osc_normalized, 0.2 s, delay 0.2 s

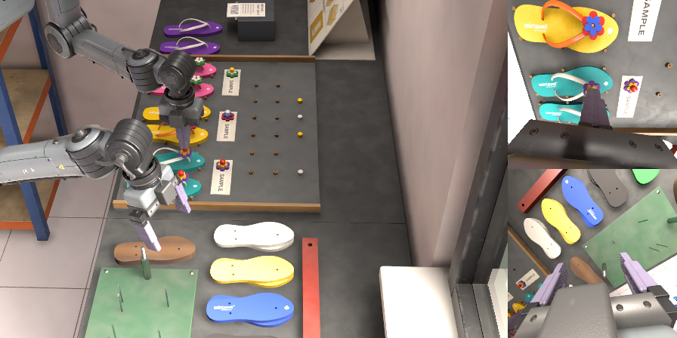R 545 -89 1005, 23 8 -97, 1 -100 -8, 94. L 352 238 887, 0 0 -100, 95 31 0, 0. Base. Camera 1195 -847 2080, -37 62 -69, 87 50 -1

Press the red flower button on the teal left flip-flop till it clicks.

[0.000, 0.000, 0.000, 0.000, 0.000, 0.000, -1.00, -0.007, 0.000, -0.051, 0.000, 0.000, 0.000, 0.99, 0.000, 0.000, 0.000]
